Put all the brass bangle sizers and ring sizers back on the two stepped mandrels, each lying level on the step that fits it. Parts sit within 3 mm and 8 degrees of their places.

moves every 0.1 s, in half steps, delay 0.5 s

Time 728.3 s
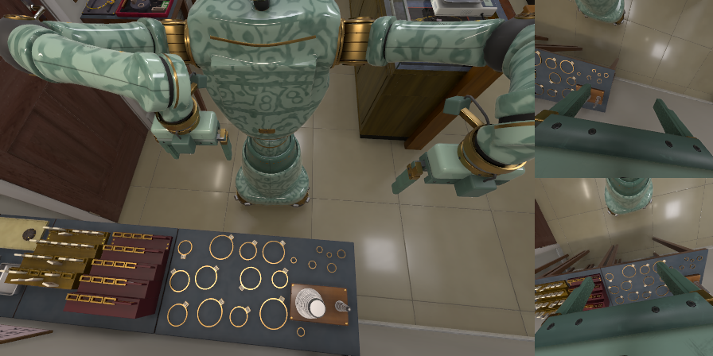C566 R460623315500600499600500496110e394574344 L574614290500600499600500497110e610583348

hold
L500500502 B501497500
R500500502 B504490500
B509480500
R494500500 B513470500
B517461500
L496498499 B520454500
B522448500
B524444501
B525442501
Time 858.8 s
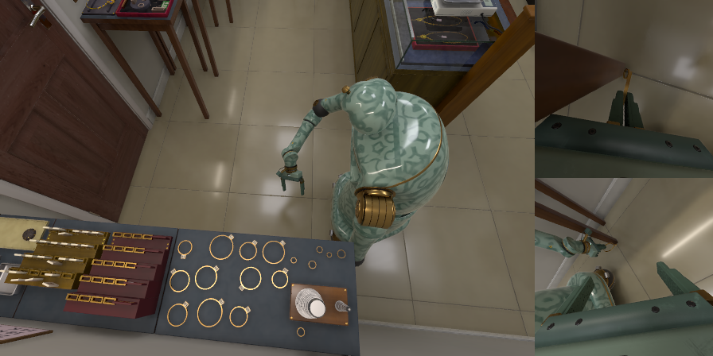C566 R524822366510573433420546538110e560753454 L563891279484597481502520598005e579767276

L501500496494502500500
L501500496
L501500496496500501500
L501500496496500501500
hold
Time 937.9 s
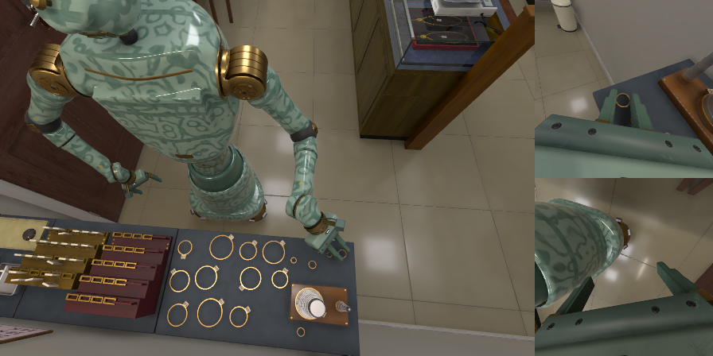C566 R343782359523597508414524456110e303665376 L553699269562559448436500423024e525681369

L489446449498536500500
L490450451499536502500e539452476
L490454453500536502500e533454475
L490458453500534500500
L491466455500532500500
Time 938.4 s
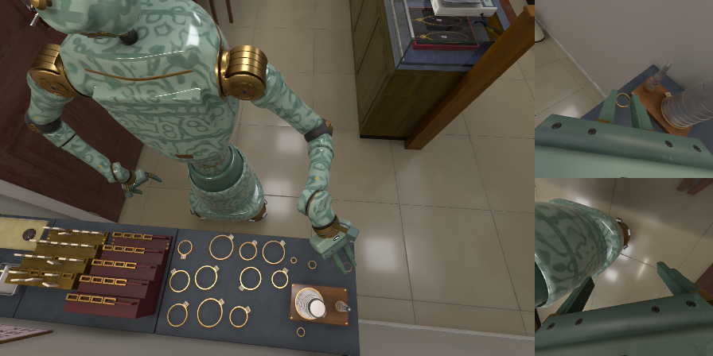C566 R343782359523597508414524456110e303665376 L551681257544559432416501446024e536672363

L491474457498528500500
L492486459498520500500
L493500463500514500500
L496508474500508500500
L497512486
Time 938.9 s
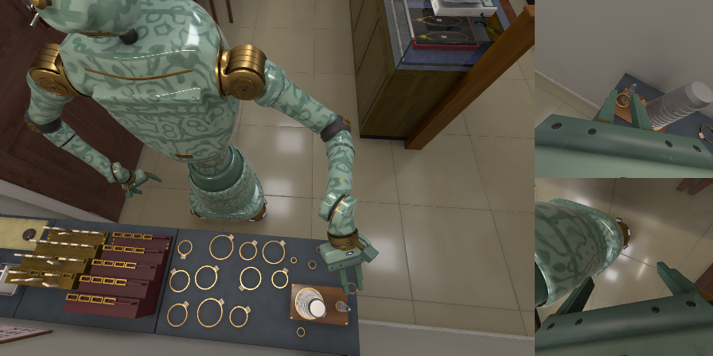C566 R343782359523597508414524456110e303665376 L548668243520559422403500476024e547659356

hold
hold
hold
hold
hold
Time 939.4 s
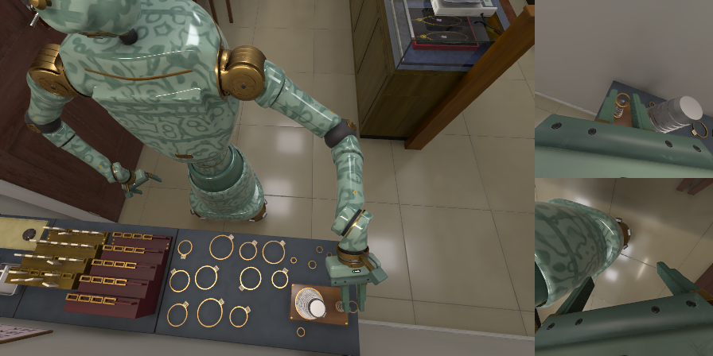C566 R343782359523597508414524456110e303665376 L547667234508559420401500490024e548654348

L499512496
L496526493e486518495
L497544495e482526501
L500558498e484528508
L500558502e486524510
L500548502e487520507
L498540500
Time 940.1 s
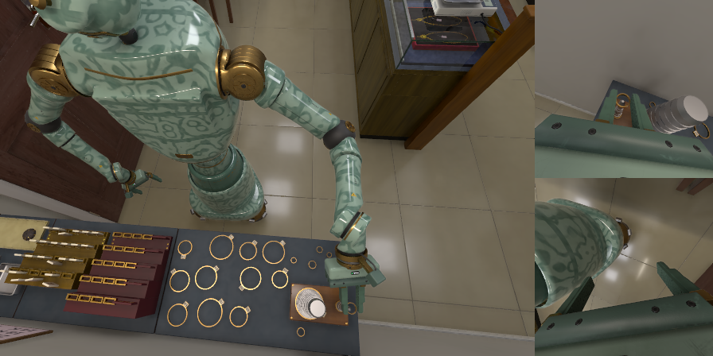C566 R343782359523597508414524456110e303665376 L546670233508559420401500490024e547655348

L498532500
L500524502
L500518502
L500518500
L500516500
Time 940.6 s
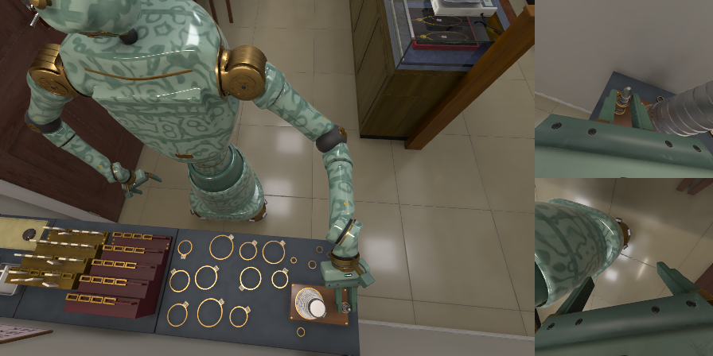C566 R343782359523597508414524456110e303665376 L546683233508559420401500490024e543661349

L500518502
L500512502
hold
hold
hold
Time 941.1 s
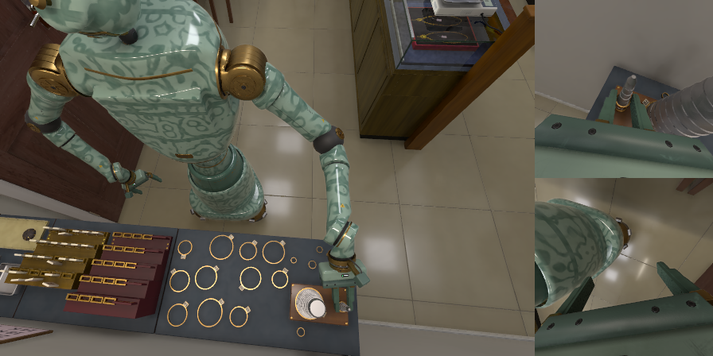C566 R343782359523597508414524456110e303665376 L546689233508559419401500490024e542664349

hold
hold
L500500502500500500510
L500500502500500500508
L500498500
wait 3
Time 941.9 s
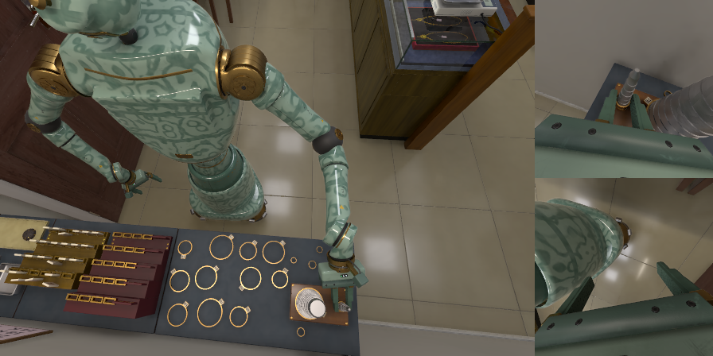C566 R343782359523597508414524456110e303665376 L546691233508559419401500490024e541664350

L499492511
L494486526e508500525
L486480551e512500547
L477478570e512500563
L460486576500498500500e501510568
L447502575500494500500e483526564
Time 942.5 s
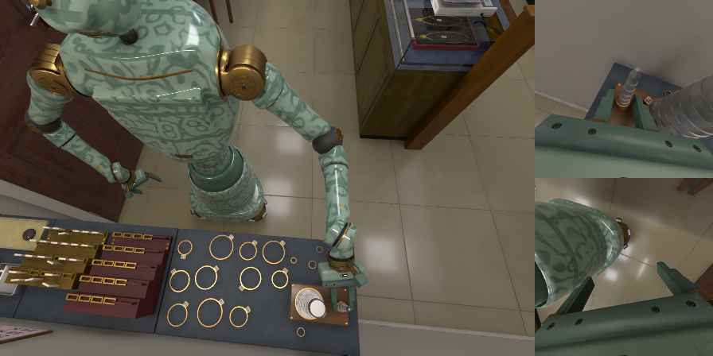C566 R343782359523597508414524456110e303665376 L546692233508559419401500490032e541664350

L445512568500490500500e469536557
L453516557500490500500e462538547
L467524541500492502500
L480530526500494502500
L490528511
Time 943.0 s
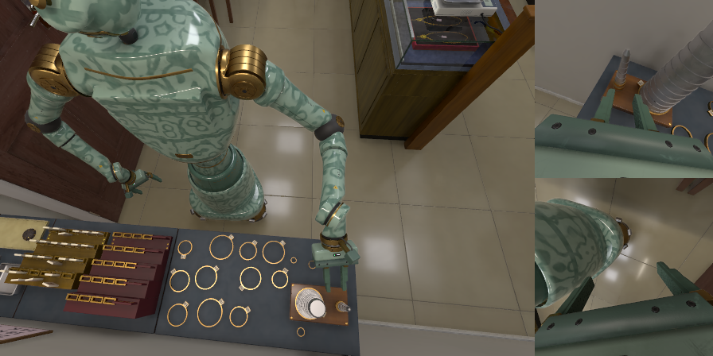C566 R343782359523597508414524456110e303665376 L542687245509558419401500490032e543665363

L497520503
hold
hold
L500500500
hold
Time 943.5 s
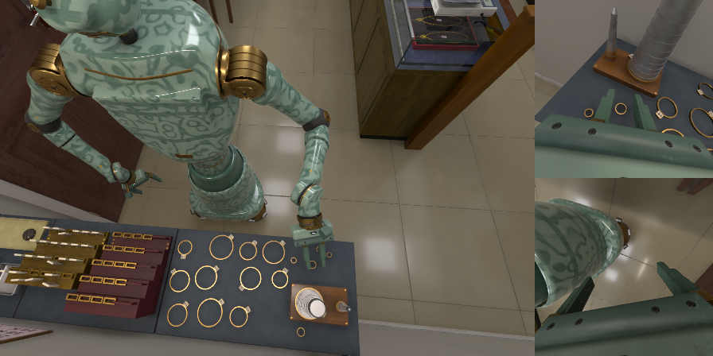C566 R343782359523597508414524456110e303665376 L530693260515559420402500482032e535673374

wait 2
L500506500
L500514500
L500520500
L500522502
L500518502
L500514500
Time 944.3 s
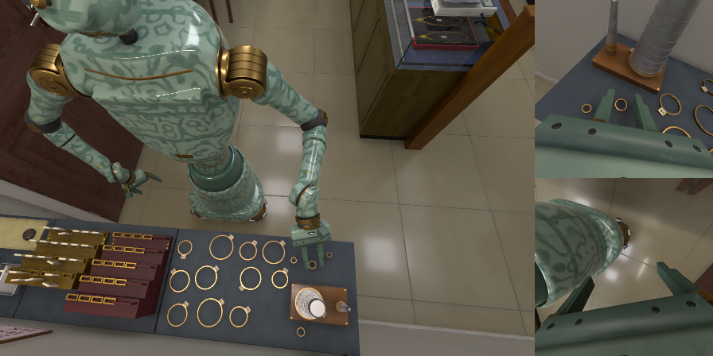C566 R343782359523597508414524456110e303665376 L529696260515559420402500482032e534674375

L500508500
hold
L500500500
L500500500500500500494
hold
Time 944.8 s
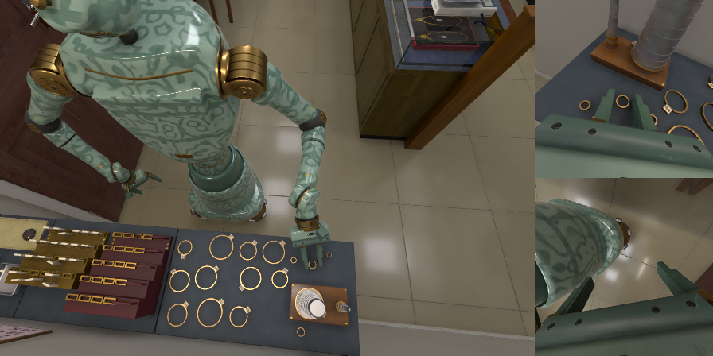C566 R343782359523597508414524456110e303665376 L529700260515559420402500482032e533675376

L500500500500500500494
hold
L500500500500500500494
hold
hold
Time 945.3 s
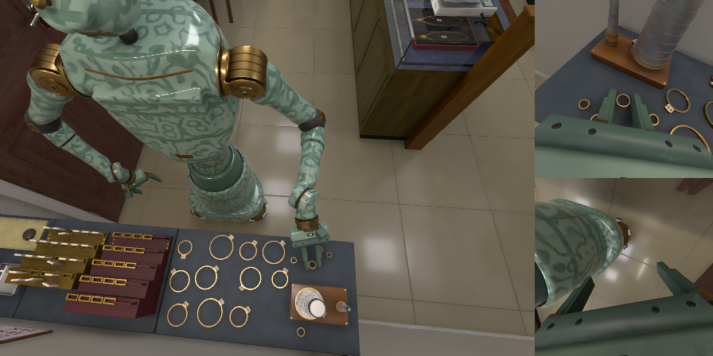C566 R343782359523597508414524456110e303665376 L529702260515559420402500482026e532675376

hold
L500488500
L501472498e504496493
L512450482500502500500e519486477
L522436465500504500500e535472460
L530430449500506500500e546460445
L537428441500506500500e544454437
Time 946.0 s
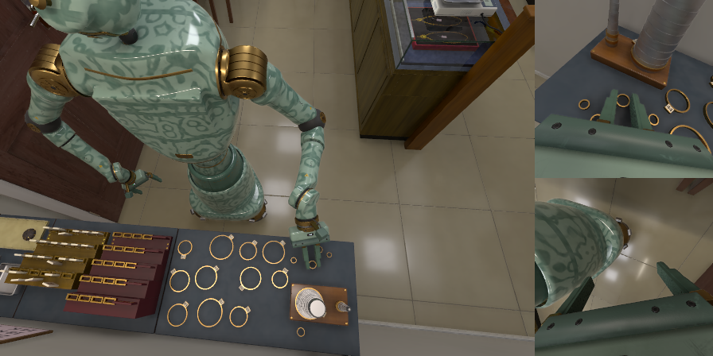C566 R343782359523597508414524456110e303665376 L529702260515559420402500482022e532675376

L539424441500506500500e540450438
L536420446500506500500e535448442
L529426453500506500500e526454450
L527434458
L526458463500502500500
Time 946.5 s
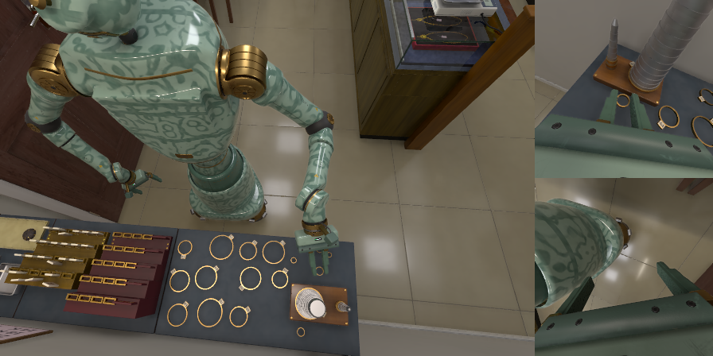C566 R343782359523597508414524456110e303665376 L534688254513559420401500484022e539670368

L524478465498502499500
L515496478
L508508490
L503508497500500500500
hold
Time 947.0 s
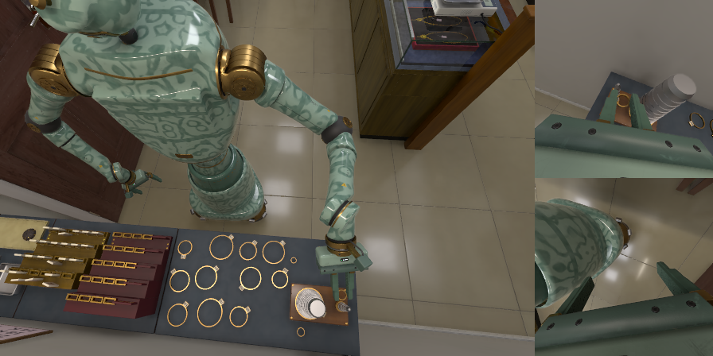C566 R343782359523597508414524456110e303665376 L543669240509559420401500489022e547657353

hold
hold
hold
L497508495
L495520489
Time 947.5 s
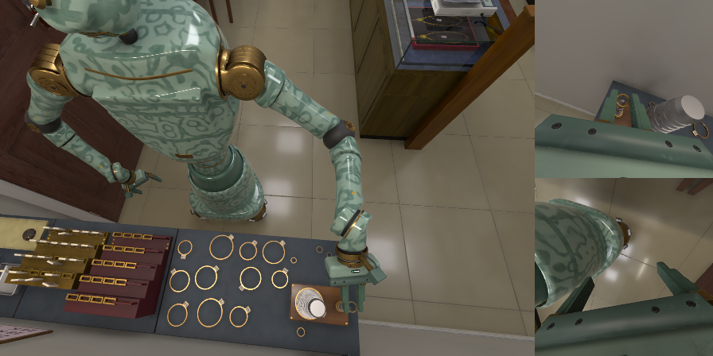C566 R343782359523597508414524456110e303665376 L546668234508558419401500490022e547655348

L498538492
L501548498e484524504
L500550502e485526506
L500542500e487520505
L500534500e491514504
L500528502e493510504
L499522502e495508503
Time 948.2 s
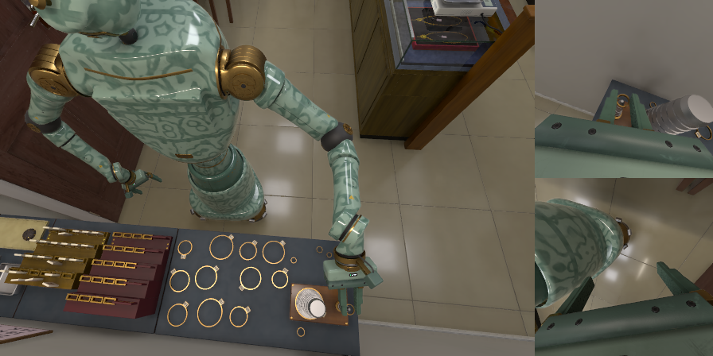C566 R343782359523597508414524456110e303665376 L546672233508559419400500490022e546657347

L498518500e494508501
L500516500
L500514500
L500520502
L500522502
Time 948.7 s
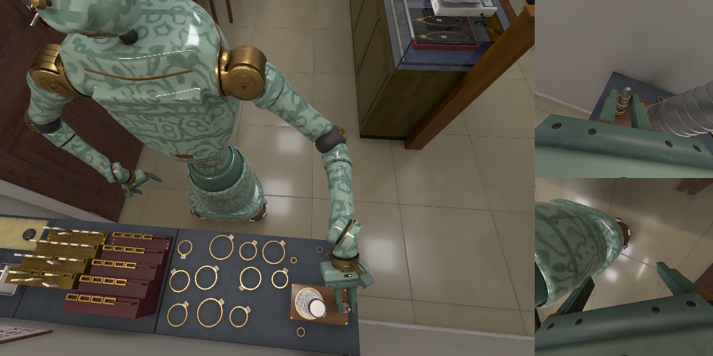C566 R343782359523597508414524456110e303665376 L546683233508559419401500490022e543662349

L500522502
hold
hold
L500498500
hold
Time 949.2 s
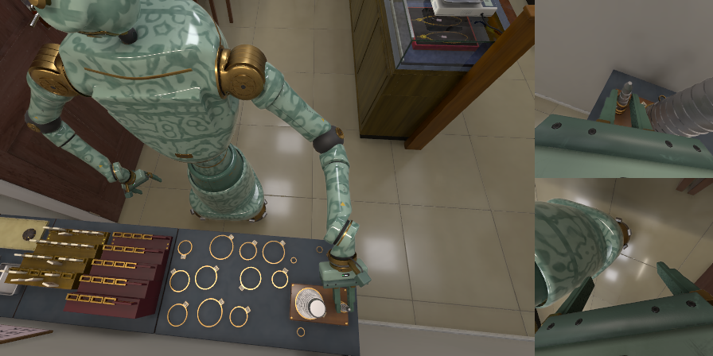C566 R342782359523597508414524456110e303665376 L546686233509557418401500490023e542664349

hold
L500498500500500500510
L500498500500500500508
hold
hold
hold
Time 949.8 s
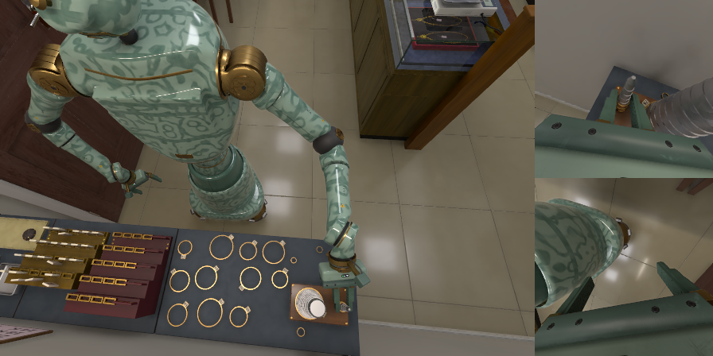C566 R343782359523597508414524456110e303665376 L546689233508559419401500490022e541664349

hold
L497496513
L495490530498500500494
L485478553496494501500e505510552
L474468567492488500494e493522564
L466460560490480501500e476536552
L464454546490472502497e457546525
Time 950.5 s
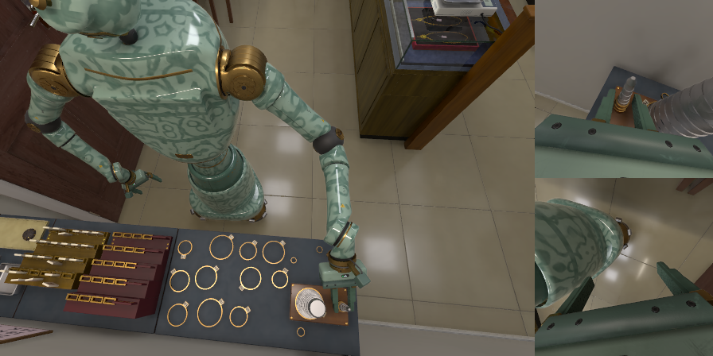C566 R343782359523597508414524456110e303665376 L546688233508559419401500490030e541664349

L469452531493466504500e448550497
L474452521493464506500e442546475
L477456514495464505500e440542459
L478460510495464505500e434538451
L477464508495464505500
